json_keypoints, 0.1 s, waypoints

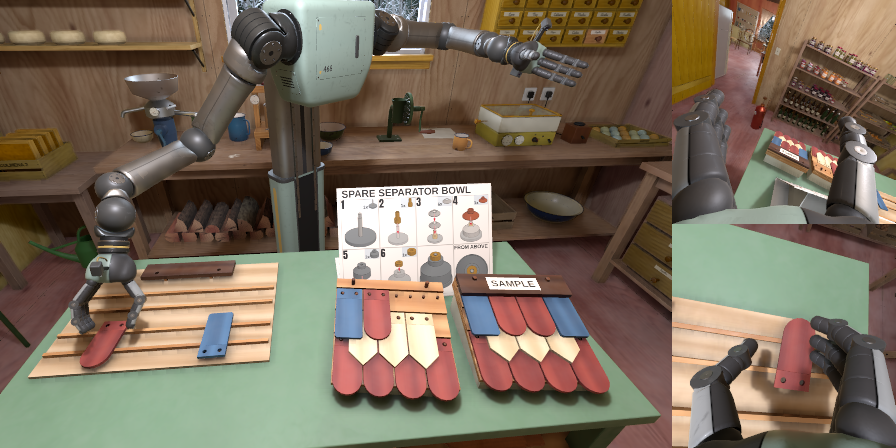R 209 -776 89, 46 -43 -78, -46 -86 21, 61, tips 0 -41 145, 23 38 146, 0 38 146, -23 39 146. L 626 264 542, 84 -54 -7, -50 -81 30, 126, tips 0 76 145, 23 -74 147, 0 -74 147, -23 -74 147. Base. Camera 902 -771 654, -60 59 -54, 70 72 0
{"right": {"points": [154.5, -724.4, 182.1, 227.7, -740.8, 80.1, 190.7, -810.8, 96.9], "thumb": [0.0, -40.7, 145.3], "index": [23.0, 38.1, 146.4], "middle": [0.0, 37.9, 146.2], "ring": [-23.0, 38.7, 146.4]}, "left": {"points": [525.0, 328.2, 550.8, 589.6, 204.2, 564.4, 662.0, 323.1, 520.2], "thumb": [0.0, 75.7, 144.9], "index": [23.0, -74.0, 146.5], "middle": [0.0, -74.0, 146.5], "ring": [-23.0, -74.0, 146.5]}, "base": [0.0, 0.0, 0.000]}

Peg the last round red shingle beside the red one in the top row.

{"right": {"points": [139.3, -740.0, 161.0, 212.2, -757.9, 58.9, 173.9, -827.7, 76.3], "thumb": [0.0, -41.1, 145.3], "index": [23.0, 38.0, 146.4], "middle": [0.0, 37.8, 146.2], "ring": [-23.0, 38.9, 146.3]}, "left": {"points": [525.2, 328.2, 550.6, 589.7, 204.1, 564.3, 662.2, 323.0, 520.2], "index": [23.0, -74.1, 146.5], "middle": [0.0, -74.1, 146.5], "ring": [-23.0, -74.1, 146.5]}, "base": [-0.5, -0.6, 0.000]}
